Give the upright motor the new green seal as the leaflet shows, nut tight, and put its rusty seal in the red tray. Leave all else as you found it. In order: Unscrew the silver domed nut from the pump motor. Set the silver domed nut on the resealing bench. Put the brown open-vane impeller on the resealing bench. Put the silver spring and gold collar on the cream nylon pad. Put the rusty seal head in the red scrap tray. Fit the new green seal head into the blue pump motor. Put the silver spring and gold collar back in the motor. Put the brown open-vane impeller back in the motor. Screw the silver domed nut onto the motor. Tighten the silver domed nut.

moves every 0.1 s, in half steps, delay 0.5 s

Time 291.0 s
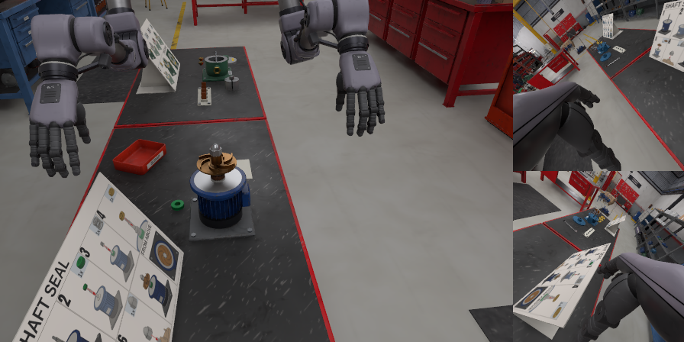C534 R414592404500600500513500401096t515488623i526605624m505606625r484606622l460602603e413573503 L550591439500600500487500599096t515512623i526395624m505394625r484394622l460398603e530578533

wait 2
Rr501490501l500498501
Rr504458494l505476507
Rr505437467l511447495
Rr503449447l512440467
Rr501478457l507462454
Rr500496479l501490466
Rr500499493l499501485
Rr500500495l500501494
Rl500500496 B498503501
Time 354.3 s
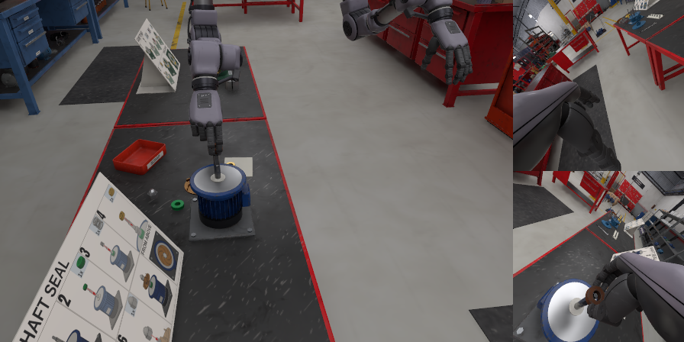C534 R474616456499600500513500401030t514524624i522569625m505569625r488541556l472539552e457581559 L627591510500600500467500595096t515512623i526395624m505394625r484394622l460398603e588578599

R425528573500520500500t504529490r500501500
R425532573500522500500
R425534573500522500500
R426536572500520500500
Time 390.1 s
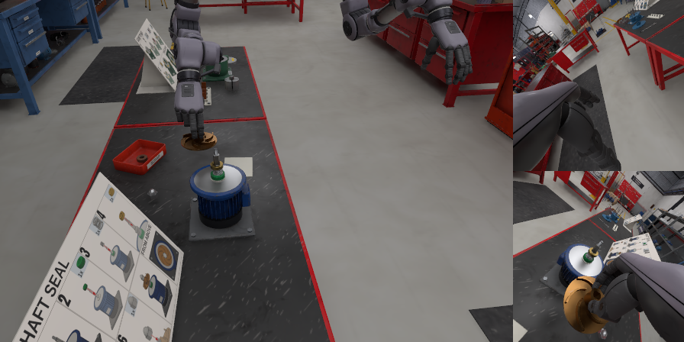C534 R458622486499600500513500401019t515530624i522564626m505564625r488542557l472539551e435581590 L627591511500600500467500595096t515512623i526395624m505394625r484394622l460398603e588578599

R535496430500498500500
R528506447
R517512465
R509514482
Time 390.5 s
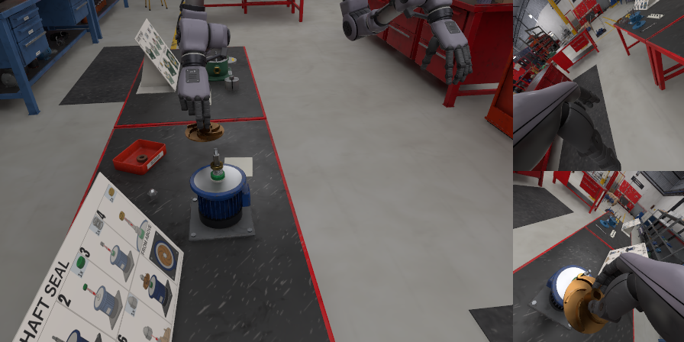C534 R466608470500600500513500401019t515530624i522564626m505564626r488543556l472540550e444583573 L627591511500600500467500595096t515512623i526395624m505394625r484394622l460398603e588578599

R502508492t505532486i499482493m500483492
R501502498
hold
hold
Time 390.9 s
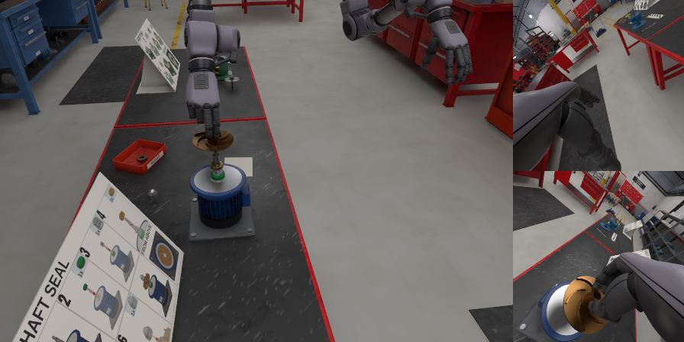C534 R473607458500600501514501401019t514530624i522564626m505564626r488543556l472540550e455581558 L627591510500600500467500595096t515512623i526395624m505394625r484394622l460398603e588578599

Rt505533485i498481493m500482491
hold
R501498498500502500500
R501498498500504500500
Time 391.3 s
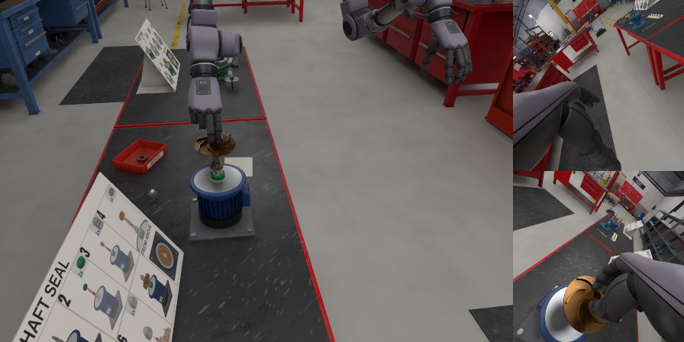C534 R474610456500600500514500401019t514530624i522564625m505564626r488543556l472540550e457580557 L627591511500600500467500595096t515512623i526395624m505394625r484394622l460398603e588578599

R501500498500506500500t506534485
R500504500
R500508500500502500500
R500510500
R500510500
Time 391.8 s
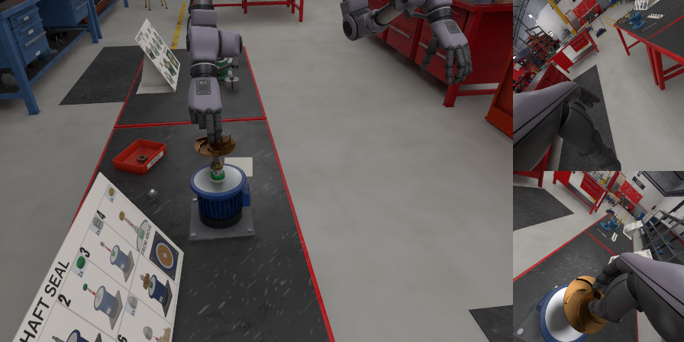C534 R474610456499600500513500401019t514530624i522564625m505564625r488543556l472540550e457580557 L627591511500600500467500595096t515512623i526395624m505394625r484394622l460398603e588578599

R500510500
R500508500
R501508498
R501508498
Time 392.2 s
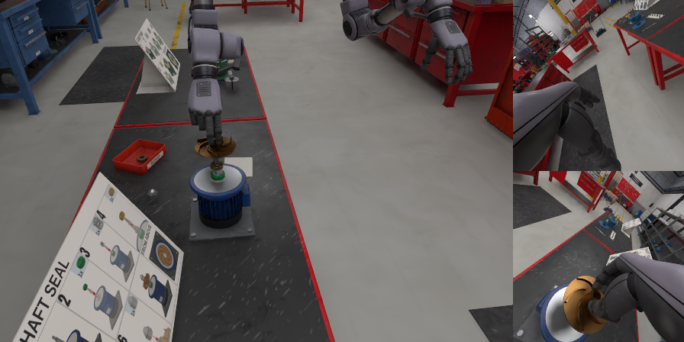C534 R474611455500600500511500401019t515530624i522564625m505564625r488543556l472540550e458581557 L627591511500600500467500595096t515512623i526395624m505394625r484394622l460398603e588578599

R500508500
R500508500
R500508500
R501508498
